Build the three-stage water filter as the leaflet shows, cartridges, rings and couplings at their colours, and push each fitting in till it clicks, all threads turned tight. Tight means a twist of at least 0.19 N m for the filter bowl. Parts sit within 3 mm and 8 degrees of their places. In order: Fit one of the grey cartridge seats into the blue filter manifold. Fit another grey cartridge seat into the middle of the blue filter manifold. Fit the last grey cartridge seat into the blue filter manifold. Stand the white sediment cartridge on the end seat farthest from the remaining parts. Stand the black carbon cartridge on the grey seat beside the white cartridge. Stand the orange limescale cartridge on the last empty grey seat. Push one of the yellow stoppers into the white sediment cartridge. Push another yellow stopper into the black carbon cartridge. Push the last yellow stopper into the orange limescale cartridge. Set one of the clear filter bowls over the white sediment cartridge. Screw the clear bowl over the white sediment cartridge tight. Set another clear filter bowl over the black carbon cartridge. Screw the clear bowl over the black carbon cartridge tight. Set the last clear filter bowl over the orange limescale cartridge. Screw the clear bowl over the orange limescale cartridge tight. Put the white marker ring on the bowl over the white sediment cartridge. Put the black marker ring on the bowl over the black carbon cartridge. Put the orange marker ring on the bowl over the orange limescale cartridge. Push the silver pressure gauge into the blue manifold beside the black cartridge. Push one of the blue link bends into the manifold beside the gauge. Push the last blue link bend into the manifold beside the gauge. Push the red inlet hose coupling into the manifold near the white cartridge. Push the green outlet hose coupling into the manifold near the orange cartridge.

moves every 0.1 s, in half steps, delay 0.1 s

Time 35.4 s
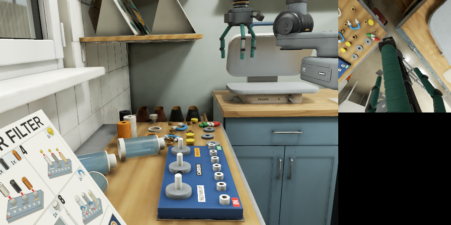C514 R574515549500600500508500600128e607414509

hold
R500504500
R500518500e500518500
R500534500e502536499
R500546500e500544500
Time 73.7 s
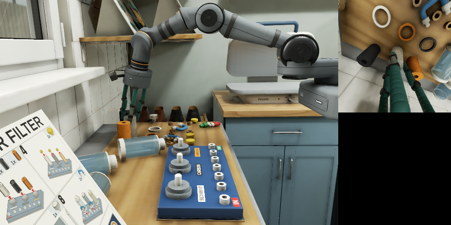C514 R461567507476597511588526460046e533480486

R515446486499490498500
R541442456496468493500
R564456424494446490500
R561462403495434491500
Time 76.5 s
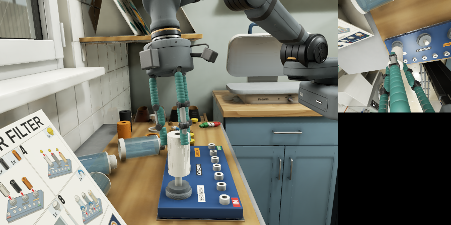C514 R503547390510597478466524591046e548468434

R500502500
R497506502498500501500
R497508502
R498508501
R500510500
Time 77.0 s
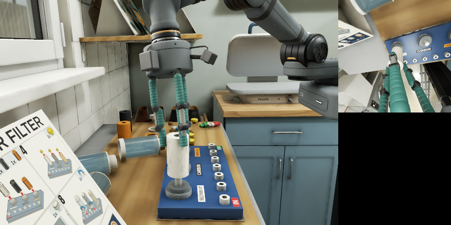C514 R503548390509597477466524591046e547467435

R500510500
R500510500
R500508500
R500508500
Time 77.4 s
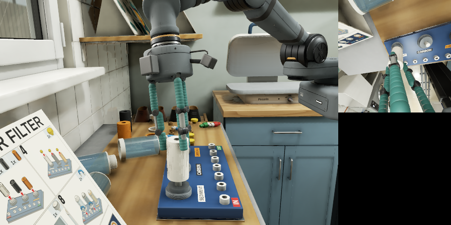C514 R503550390509597478466524591046e547468435

R500510500
R500510500
R500510500
R500508500
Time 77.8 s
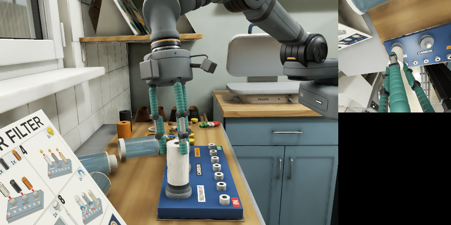C514 R503552390509597477466524591046e547469434

R500508500
R500510500
R500510500
R500508500
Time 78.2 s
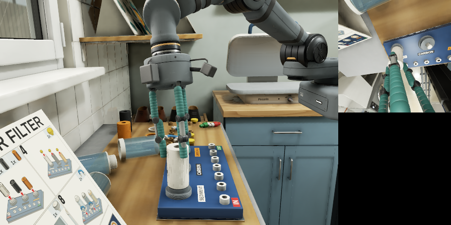C514 R503554390509597478466524591046e546469434

R500500500
hold
hold
hold
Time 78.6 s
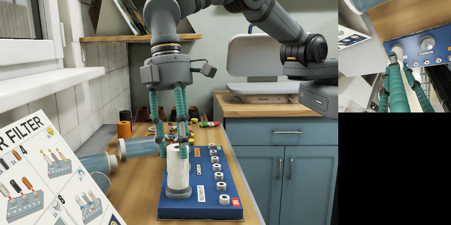C514 R503554390509597478466524591046e547469434

hold
hold
R500500500500500500524
hold
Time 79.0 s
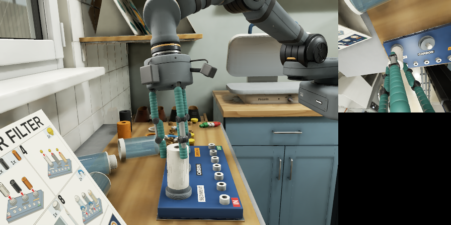C514 R503554390509597478466524591046e547469434

hold
hold
hold
hold
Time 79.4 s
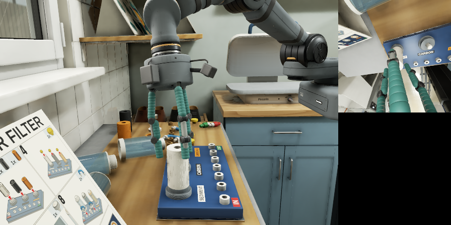C514 R503554390509597477466524591069e547469434

hold
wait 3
R497472511
R491450528503496501500
R476456566510486501500
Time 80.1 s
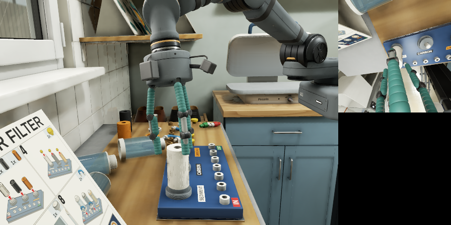C514 R502549393509597478464523590070e547467436

R467482597517476501512
R459502618523472503500
R457510623524468502500
R460512627524468502500
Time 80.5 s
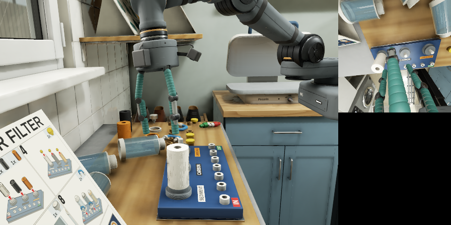C514 R494547416510599494446510584082e541471443

R458512628525468503500
R460512627525468503500
R458512628527468502500
R459510625525468503500
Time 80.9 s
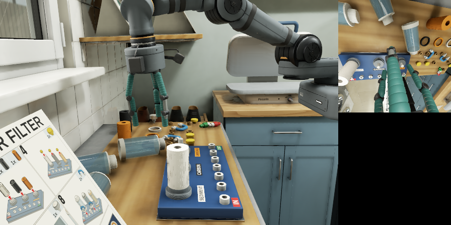C514 R486549439507599511430497571082e538475448

R457510626526468505500
R457508626526468505500
R456508625525468503500
R456510625525468503500
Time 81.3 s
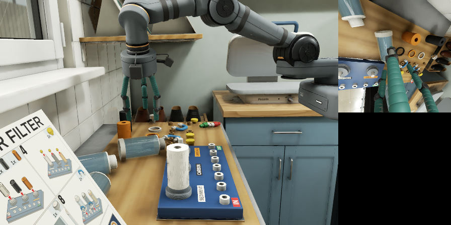C514 R477551467499595530415484551082e535476456

R455510623525468506500
R455506623525468506500
R456506622524468504500
R456508622524468504500
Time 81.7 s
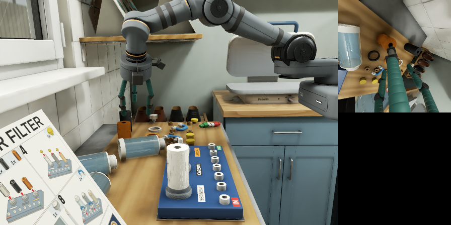C514 R467553497486587547406474522082e534475469

R456510617524468504500
R462512600519474505500
R469516577514482503500
R479518547508490502500
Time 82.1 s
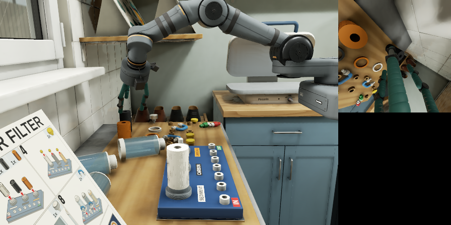C514 R459555517476581554404471501082e533476477

R488516523504496502500
R495510508
R498506504
hold
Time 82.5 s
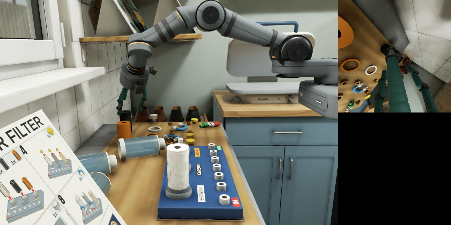C514 R457558522474579555405470498082e532479481

hold
hold
R493514509
R489530521
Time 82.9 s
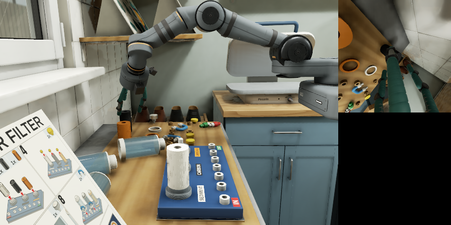C514 R456559522473579555405470498082e531480481

R485540530
R483538526
R487530522
R490522518
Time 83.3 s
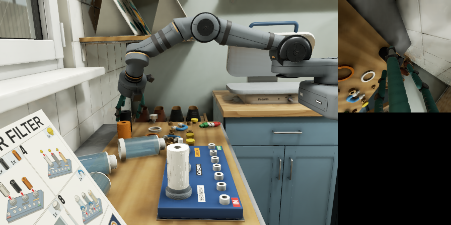C514 R453567528474579555405470498082e528489484

R494514513
hold
hold
R499498498501500502460
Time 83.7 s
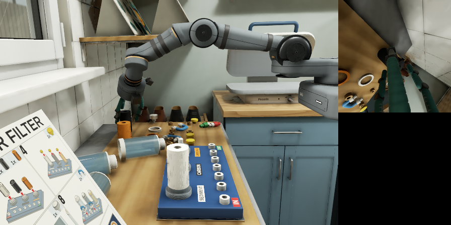C514 R453569530474579555405470498082e528491486

hold
hold
hold
hold
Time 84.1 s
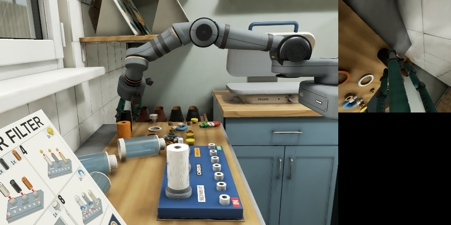C514 R453569529473579556405469498064e528491485

hold
hold
hold
hold
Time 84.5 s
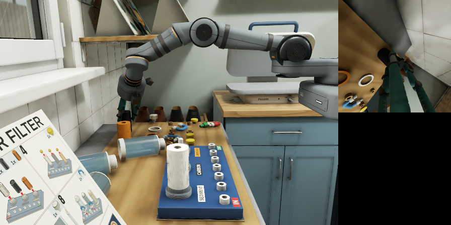C514 R453569529473579556405469498053e528491485

hold
hold
hold
R505470490
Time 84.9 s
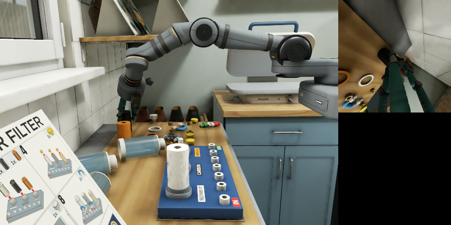C514 R453569529473579556405469498052e528491485

R514444473497500499500
R536444436496504498500
R556462406497508495500
R563470387498510492500
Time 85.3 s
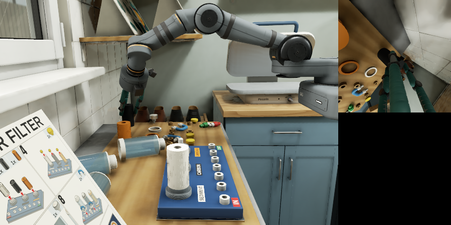C514 R460559517475580554405470500052e532477478

R565474386498512492500
R562476386497512495500
R557476384497512495500
R553474382498510497500
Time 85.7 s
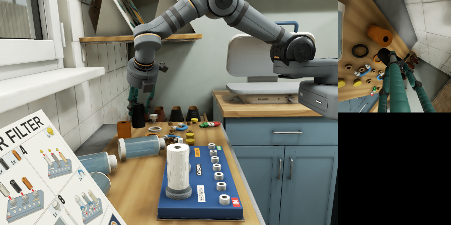C514 R471554496481582555404473507052e537469467

R550472381501510497500
R552470380502510499500
R553472382503508501500
R554482384504508502500
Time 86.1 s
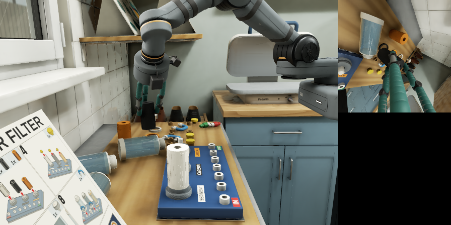C514 R482547471485582556405473514052e543465451

R556490383504508502500
R555494381504508502500
R556492380504508502500
R556492383504508502500
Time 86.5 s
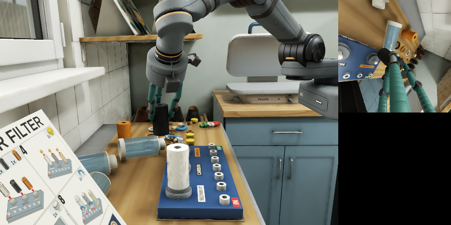C514 R495545442487580559406471519052e551467430

R551492387501506502500
R542500407501504502500
R532508432501504502500
R516516465
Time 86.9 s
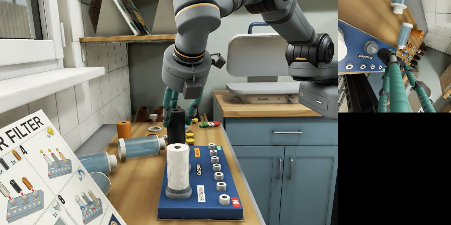C514 R505545421488579561408469522052e556473415

R504518488
R500514500
R500508500
R500504500
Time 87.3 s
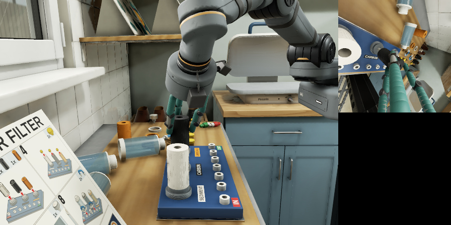C514 R506548420488579561408469523052e556475414

hold
hold
hold
R499502498
R497506499
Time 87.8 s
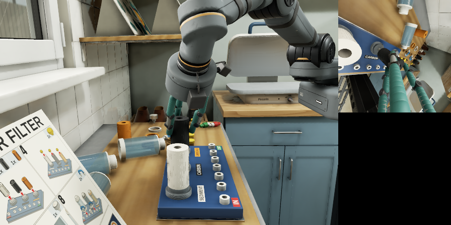C514 R505548420488579560408469523052e556475414

R496510500
R498510501
R500510500
R500508500
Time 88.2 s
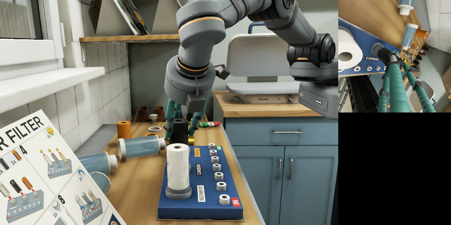C514 R505550420488579561408469523052e555476414

R500508500
R500510500
R500510500
R502510499
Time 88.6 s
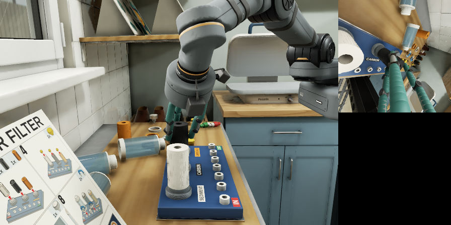C514 R505552420488579561408469523052e555477414

R502510499
R500510500
R500508500
R500508500
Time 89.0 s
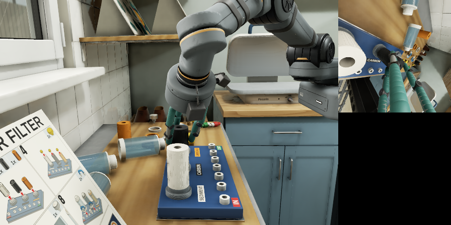C514 R505554420488579561408469522052e555478413

R500508500
R500510500
R500510500
R500500500
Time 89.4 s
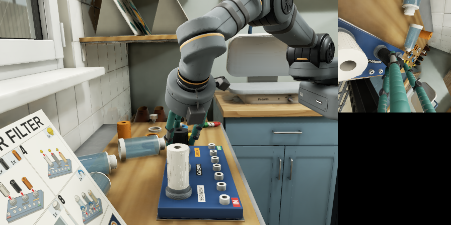C514 R505556420488579561408469523052e554479413

hold
hold
hold
hold
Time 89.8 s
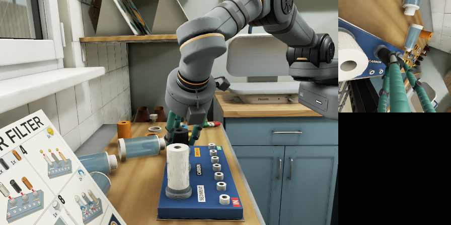C514 R505556420488579560408469523052e554479413

hold
R498500501500500500523
hold
hold
hold
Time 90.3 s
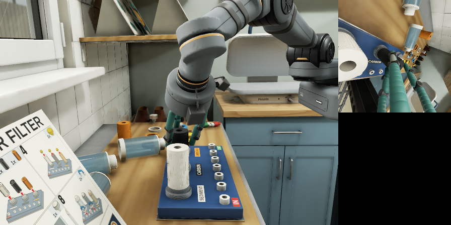C514 R505556420488579560408469523059e554479413

hold
hold
hold
hold
R505472481
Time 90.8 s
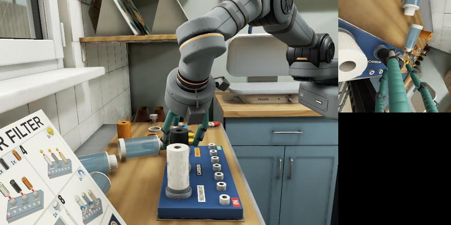C514 R505556420488579560408469523075e554479413

R508446467501502502500
R503440498496510505500
R492448549492520510500
R477464598487528513500
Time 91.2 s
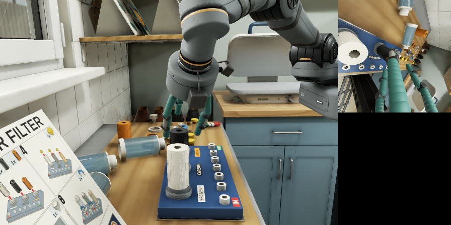C514 R505545420489580559411466530075e556473416

R465482617483534517500
R452504615476542522500
R443522604471546525500
R431528602467546527500
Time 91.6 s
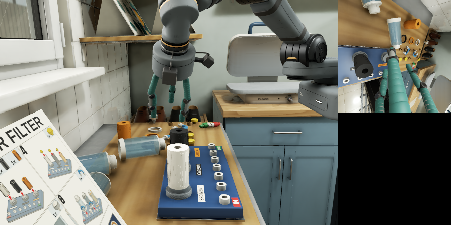C514 R495545445492588547430461560075e550463438

R422526603465544528500
R418518601465542528500
R417516599464542526500
R416514597465540523500
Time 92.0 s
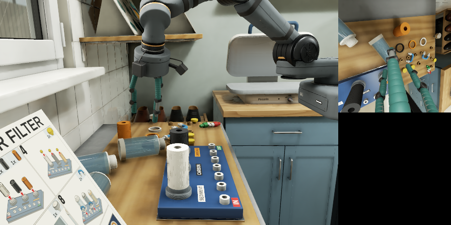C514 R481549464487594530458467585075e545462454

R416514597468538524500
R426518582473532521500
R442520563478524518500
R464522533487512510500
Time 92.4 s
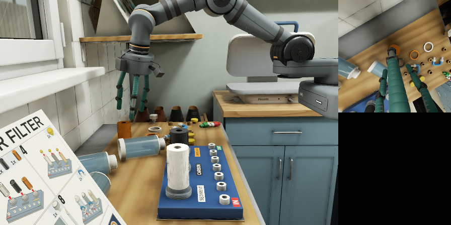C514 R464553483479597514487483598075e538467474

R482520513496504505500
R491514501499500503500
R497508499
hold
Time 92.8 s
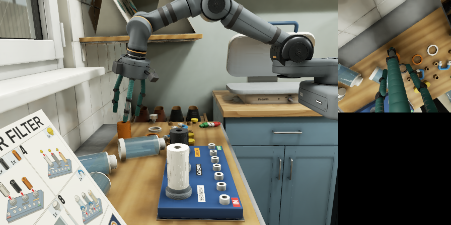C514 R461557486476597511491487599075e535471478

R500502500
hold
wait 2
R496514500
R492530502
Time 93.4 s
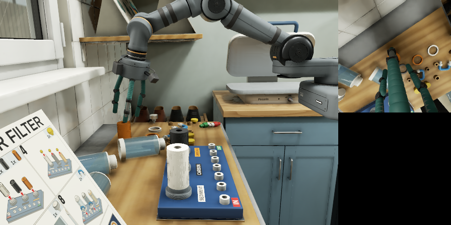C514 R461557486476596511491487599075e535472478

R489538502
R488536503
R490530503
R495524503
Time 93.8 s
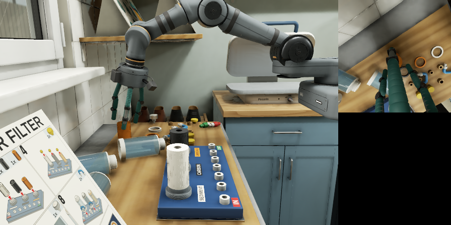C514 R459564486476597511491487599075e533476479

R497512502
hold
hold
R499500498499500498461
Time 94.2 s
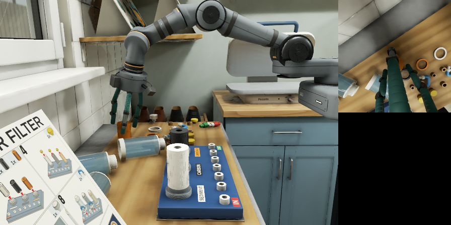C514 R458567487476597511491487599075e532478479

R499500498
hold
hold
hold
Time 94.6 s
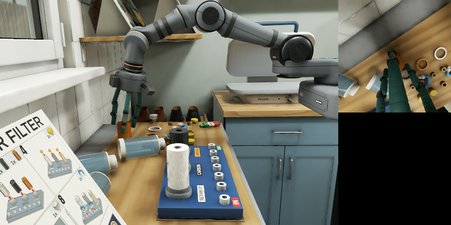C514 R458567487477597511491487599060e531479479

hold
hold
hold
hold
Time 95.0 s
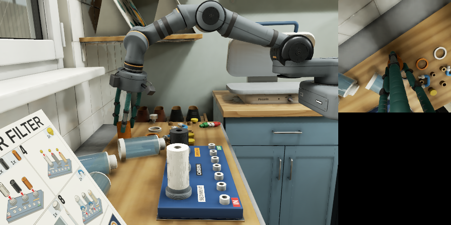C514 R458567487477597511491487599049e531479479

hold
hold
hold
R505468497499498503500
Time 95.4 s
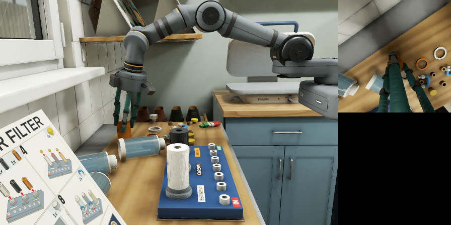C514 R458567487477597511491487599049e531479479

R514436489499490503500
R541416471501466502500
R567418453500442500500
R578428444499432498500
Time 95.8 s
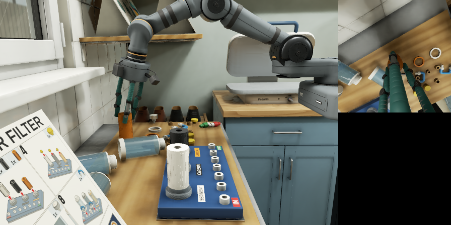C514 R462556483474596508480487597049e537468479

R582440442500426496500
R579458441500426496500
R580472438501424497500
R581486437499424498500
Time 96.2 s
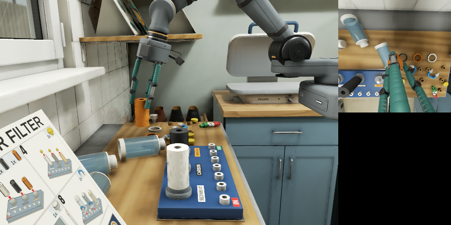C514 R481542469474596492428486568049e556449480

R582494439498424497500
R583498441501422497500
R580502443501426497500
R566510451499440498500
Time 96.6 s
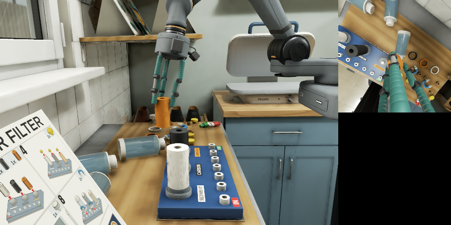C514 R498541456482596480403486519049e564444481

R547516465498456497500
R525520483499476498500
R508520493499492498500
R503514498499498498500
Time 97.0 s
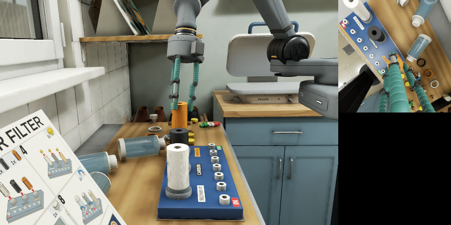C514 R507544450489596476401487492049e564445481

R500508500
hold
hold
hold
